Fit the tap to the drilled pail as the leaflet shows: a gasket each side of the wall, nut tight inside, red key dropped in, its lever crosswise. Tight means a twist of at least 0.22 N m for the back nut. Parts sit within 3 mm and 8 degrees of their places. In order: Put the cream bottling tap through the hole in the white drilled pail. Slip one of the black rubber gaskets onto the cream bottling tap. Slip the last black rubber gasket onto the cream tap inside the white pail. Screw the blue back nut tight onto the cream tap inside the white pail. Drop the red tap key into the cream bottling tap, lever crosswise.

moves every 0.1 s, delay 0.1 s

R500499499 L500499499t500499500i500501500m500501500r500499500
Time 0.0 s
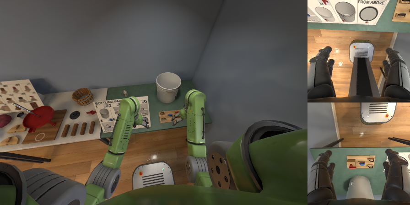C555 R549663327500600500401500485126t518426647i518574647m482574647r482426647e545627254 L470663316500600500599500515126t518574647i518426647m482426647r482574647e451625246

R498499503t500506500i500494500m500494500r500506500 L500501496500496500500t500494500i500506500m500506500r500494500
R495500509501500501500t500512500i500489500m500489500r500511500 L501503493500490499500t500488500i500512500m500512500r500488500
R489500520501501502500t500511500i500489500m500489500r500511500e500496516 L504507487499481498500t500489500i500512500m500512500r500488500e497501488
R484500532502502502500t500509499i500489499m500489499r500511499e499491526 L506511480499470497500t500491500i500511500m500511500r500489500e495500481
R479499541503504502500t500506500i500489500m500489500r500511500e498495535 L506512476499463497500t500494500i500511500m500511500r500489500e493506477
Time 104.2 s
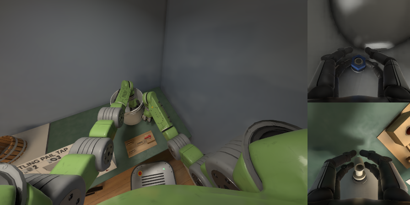C555 R489686343492599489460487409011t518486646i518513645m482520647r482480647e530632281 L466687353524589460537529588026t518521647i518479646m482477647r482523647e449608304

R502500503466500515500m500495499
R502500502473500511500m500494498r500505499
R502500500482500508500r500506499
R502500498490501504500m500494498r500507499
R501499497m500493498
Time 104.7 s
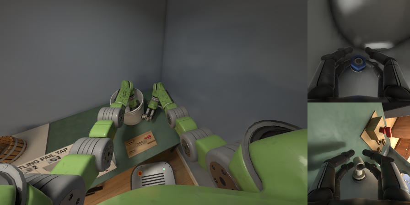C555 R490686343470573439471432433018t518483647i518517646m482519647r482480648e528616310 L466687352524589460537529588026t518521647i518479646m482477647r482523647e449608303

R501499497500500500500r500508498
Rm500493498r500509497
Rm500493498
Rt500499500i500501500m500494498
R500499498t500493500i500507500m500500498r500503497
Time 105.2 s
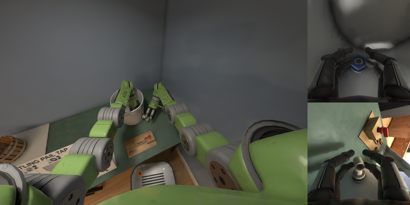C555 R490686343468571437472429435018t518483647i518517646m482519647r482480648e528614313 L466687352524589460537530588026t518521647i518479646m482477647r482523647e449608303

R501498498t500488500i500512500m500507498r500496497
R501497499501500500500t500485500i500515500m500513498r500490497
R501498499502500499500m500515499r500488498
R500498498508500496500m500510501r500489500
R500497496516500493500r500494502
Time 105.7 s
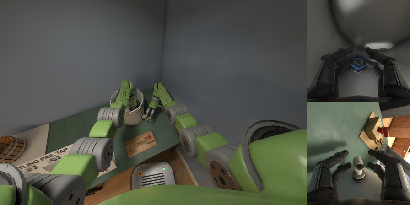C555 R490686344469573439470432433049t518467647i518532646m482531645r482471645e529615312 L466687352524589460537529588026t518521647i518479646m482477647r482523647e449608303

R499497494525499489500m500501501
R498497493533499485500
R497497492538500483500
R496498492542500481500
R497500492544500480500
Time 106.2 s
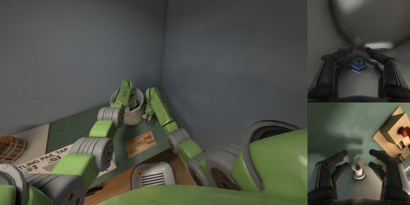C555 R490685342493599491460488409051t518466647i518533646m482534646r482466647e530630283 L466687353524589460537529588026t518521647i518479646m482477647r482523647e449608304

R497501492545500480500
R497502493545500480500
R497503494544499481500
R497504495539499484500
R497503497529499489500
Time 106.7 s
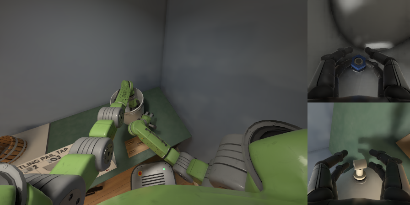C555 R490686341526571565472570435051t518466647i518533646m482534646r482466647e536641257 L466687353524589460537529588026t518521647i518479646m482477647r482523647e449608304

R498501498518499493500
hold
R500500499502499499500
hold
hold
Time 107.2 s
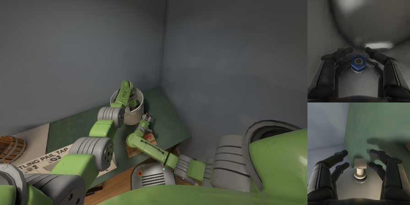C555 R489686341531552580479586453051t518466647i518533646m482534646r482466647e537643255 L466687353524589460537529588026t518521647i518479646m482477647r482523647e449608304

R500502500t500505500i500496500m500496500r500505500
R501503501t500510500i500490500m500490500r500510500
R501502502t500512500i500488500m500488500r500512500
Rt500512500i500488500m500488500r500512500
Rt500511500i500488500m500488500r500512500
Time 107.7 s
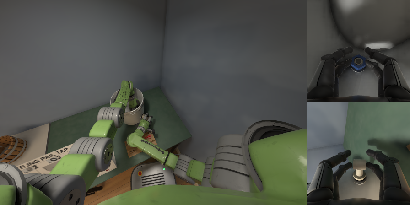C555 R489687342531552580480586453031t518477647i518524646m482524646r482476647e537643255 L466687353524589460537529588026t518521647i518479646m482477647r482523647e449608304

R501500499499500500500t500505500i500495500m500495500r500505500
R501499499496500502500t500504500i500495500m500495500r500505500
R501498500491500504500t500502499i500497499m500497499r500504499
R501497501480501509500t500507498i500491497m500491497r500510497 L501499498
R502496502470501513500t500507497i500491496m500490496r500512495
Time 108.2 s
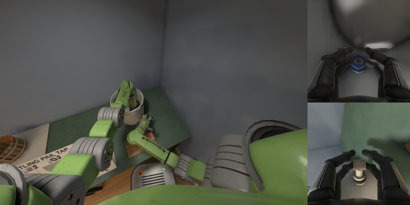C555 R489687342528562573476579443013t518486646i518515646m482517647r482483647e537642255 L466687353524589461537529588026t518521647i518479646m482477647r482523647e449608304

R502496503464500516500t500506498i500491497m500488496r500513495
R502496504461500517500t500496502i500504503m500498501r500502500
R501496504459500518500r500499501
R501497505459500518500t500495502
R502498505459500518500r500499501
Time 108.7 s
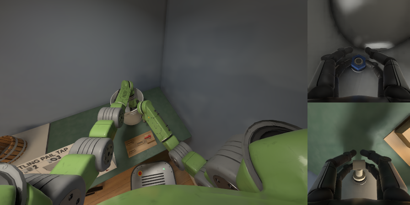C555 R489687342502599513460513409009t518487647i518512647m482516647r482487646e532636268 L466687353524589461537529588026t518521647i518479646m482477647r482523647e449608304

R502499505459500518500i500501500
R502500504462500517500m500497499
R502500503466500515500
R501500502474500511500m500496499
R501499501482501508500m500496498
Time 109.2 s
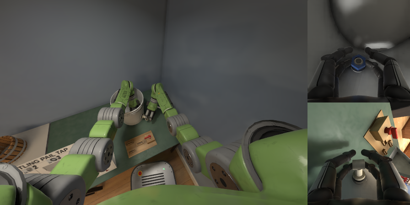C555 R490686343473580446468440426012t518486647i518514647m482516648r482486647e529622301 L466687352524589460537529588026t518521647i518479646m482477647r482523647e449608303

R501499499490501505500m500496498
Rm500496498
Rm500496498
hold
hold
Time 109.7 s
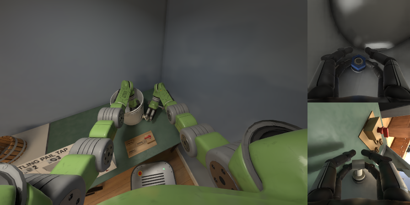C555 R490686343468570437472429435012t518486647i518514647m482515647r482485647e529614312 L466687352524589460537529588026t518521647i518479646m482477647r482523647e449608303

R500498499t500499500i500501500
Rt500493500i500507500m500503499r500494501
R500498500t500488500i500512500m500510499r500487500
Rt500484500i500517500m500518499r500479500
R501498499503500498500t500487500i500515500m500520499r500477499
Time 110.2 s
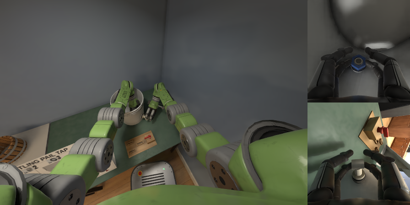C555 R490686343468571437472429435028t518477647i518521647m482520646r482478647e529614313 L466687352524589460537529588026t518521647i518479646m482477647r482523647e449608303

R501498497507500496500t500492500m500512501r500490500
R500498496515499493500m500504501r500499500
R499497495523499490500
R498497493529500487500
R497498492537500483500
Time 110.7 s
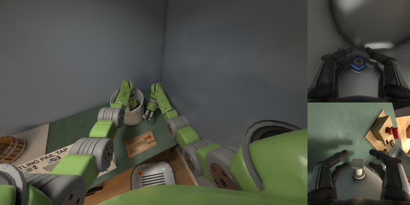C555 R490685343479589460465454418051t518467647i518534647m482534647r482466647e529622298 L466687352524589460537530588026t518521647i518479646m482477647r482523647e449608303

R497499492544500480500
R497499492546500479500
R497500492546500480500
R497503493545500481500
R497503495540499483500
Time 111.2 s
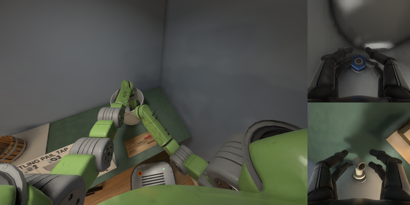C555 R489685342514591539463542417051t518467647i518534647m482534647r482466647e533637264 L466687353524589460537529588026t518521647i518479646m482477647r482523647e450608304

R497502496529499487500
R498502497518499492500
R499501499509499497500
R501501499
hold
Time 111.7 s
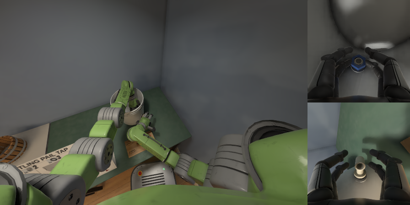C555 R489685341526566571474575440051t518467647i518534647m482534647r482466647e537641255 L466687353524589460537529588026t518521647i518479646m482477647r482523647e450608304

hold
R500502500t500505500i500495500m500495500r500505500
R501503501t500510500i500489500m500490500r500510500
R501502501t500512500i500488500m500488500r500512500
R501501500t500512500i500487500m500488500r500513500
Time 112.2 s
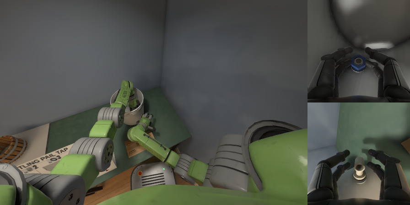C555 R489686342526566571474575440038t518473647i518528647m482528647r482472647e537641255 L466687353524589460537529588026t518521647i518479646m482477647r482523647e449608304

R501500499499500500500t500504499i500494499m500494499r500506499
R501499499497500501500t500510496i500485495m500485495r500515495
R501498501490501504500t500516493i500477490m500476490r500523490
R501498502481501508500t500518492i500475488m500472487r500528487
R502497502471500513500t500512495i500483492m500472487
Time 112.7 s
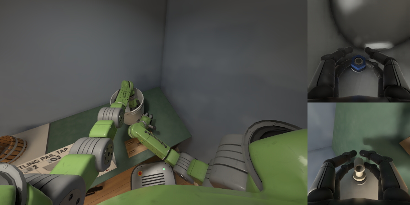C555 R489687342524574562470567432000t518492642i518505641m482519646r482482645e537641256 L466687353524589460537529588026t518521647i518479646m482477647r482523647e450608304

R503496503463500516500t500505499i500493497m500476490r500523491
R503496504460500518500t500503500i500496499m500480492r500519493
R503497505459500518500t500490505i500513506m500498501r500501502
R503497505458500518500
R502498505459500518500t500492503m500497500
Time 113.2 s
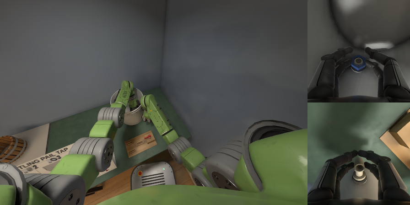C555 R489686343496600498460496408004t518488645i518509644m482520647r482481647e531634274 L466687353524589460537529588026t518521647i518479646m482477647r482523647e450608304

R502499504462500517500m500495500
R503500503466500515500m500494499r500504499
R503500502474501512500m500494498
R502500500482501508500r500506498
R501500498490500504500m500493497
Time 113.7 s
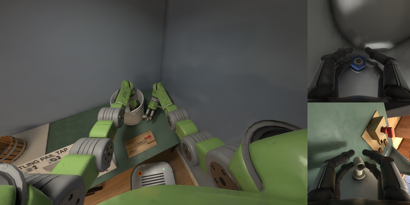C555 R490686343470575441470434431017t518483647i518517646m482519648r482480648e529618306 L466687352524589460537530588026t518521647i518479646m482477647r482523647e449608303

R501499498496500502500r500507498
Rr500508497
Rm500493498
Rt500499500i500501500m500494497
Rt500493500i500507500m500500498r500502498
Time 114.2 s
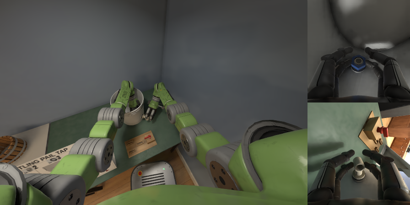C555 R490686343468570437472429435017t518483647i518517646m482519647r482480647e529613313 L466687352524589460537529588026t518521647i518479646m482477647r482523647e450608303

Rt500488500i500512500m500507498r500495498
R501498499501500499500t500485500i500515500m500513498r500489498
R501497499m500514499r500488499
R500497498508500497500i500507500m500510501r500490500e501514483
R499497497516500493500r500495501
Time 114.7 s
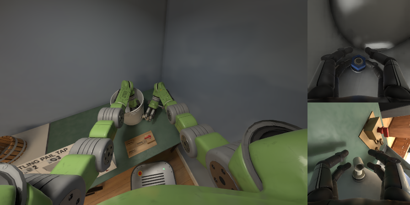C555 R490686344469573438471431434048t518467647i518532647m482531645r482470645e529614312 L466687352524589460537529588026t518521647i518479646m482477647r482523647e449608303

R499497493525500489500m500501501
R498497492533499485500e500534441
R497497492538499483500e500532438
R496498492542500481500e503529438 Le500499501
R497500492544500480500
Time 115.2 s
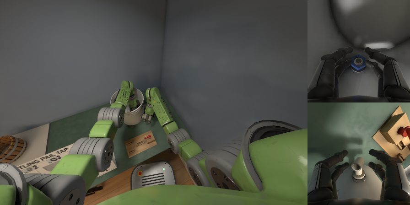C555 R490685342492599490460488409051t518466647i518533647m482534646r482466646e530631284 L466687352524589460537529588026t518521647i518479646m482477647r482523647e449608303

R497501493545500480500
R497502493545500480500
R497504493544500481500
R497504495538499484500
R497503497528499489500
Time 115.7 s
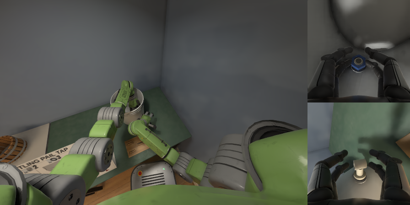C555 R489685341526571565471570435051t518466647i518533647m482533646r482466646e536641257 L466687353524589460537529588026t518521647i518479646m482477647r482523647e449607304

R498502498517499493500
R499501498508499497500
hold
hold
R501501500t500502500i500498500m500499500r500501500
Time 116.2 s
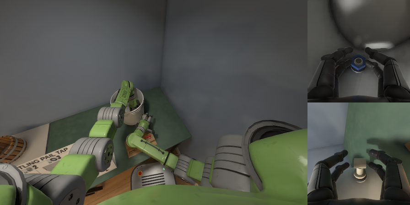C555 R489686341531552580479585452051t518466647i518533647m482533646r482466646e537643255 L466687353524589460537529588026t518521647i518479646m482477647r482523647e450607304

R501502501t500508500i500493500m500493500r500507500
R501502502t500512500i500488500m500489500r500512500
Rt500512500i500488500m500489500r500512500
Rt500513500i500488500m500489500r500511500
Rt500506500i500495500m500489500r500510500
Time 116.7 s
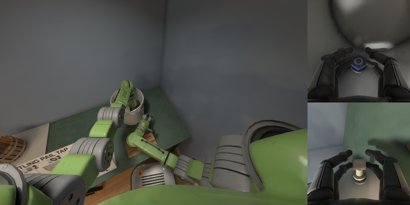C555 R489687342531553579479585452027t518479647i518522647m482523646r482477646e537643255 L466687353524589460537529588026t518521647i518479646m482477647r482523647e450608304

R500499499496500501500t500505500i500495500m500496500r500504500
R501498500490500504500i500496500m500496500r500505500
R502497501481500509500t500504499i500495499m500497499r500503499
R502497502471501513500t500507497i500490496m500490496r500509496
R502496503464500515500t500507497i500490496m500489496r500511496 L501499499
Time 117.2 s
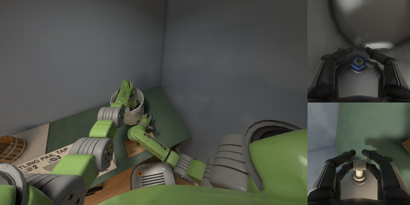C555 R489687342525571566471570435012t518487646i518514646m482517647r482483647e537642256 L466687353524589460537529588026t518521647i518479646m482477647r482523647e450607304

R502496504460500517500t500498501i500501501m500497500r500503500
R501496504459500518500r500503500
R501497505459500518500m500500502r500500502
R502499505459500518500
R502499504459500518500m500497500 L501499498
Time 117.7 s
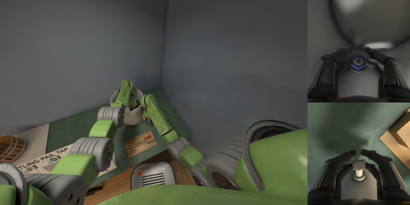C555 R489686343495600498460496408011t518487647i518513646m482516648r482486646e530635274 L466687353524589461537529588026t518521647i518479646m482477647r482523647e450607304

R502500504462500516500m500496499
R502500504467500515500
R501500502474500512500m500495498
R501500500482500508500
R501499499490500504500m500495497r500502500
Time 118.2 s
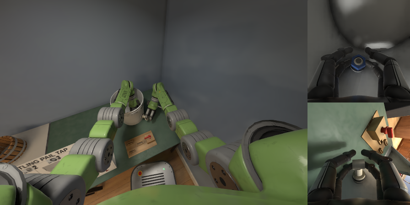C555 R489686343470575441470434431011t518486647i518514646m482516648r482485647e529619306 L466687352524589460537529588026t518521647i518479646m482477647r482523647e449607303

R500499498
Rr500502499
Rm500495498
Rr500503499
hold
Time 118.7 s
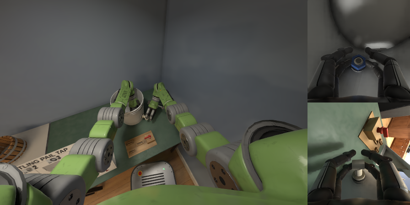C555 R490686343469570436472429435011t518486647i518514646m482514647r482485647e528614313 L466687352524589460537529588026t518521647i518479646m482477647r482523647e449608303

Rt500499500i500501500m500497498r500502500
R500499498t500493500i500507500m500503498r500496500
R500498498t500488500i500512500m500510499r500489500
R501498499t500484500i500517500m500518499r500481499
Rt500486500i500515500m500519500r500478499
R501499499502500499500m500512501r500488500
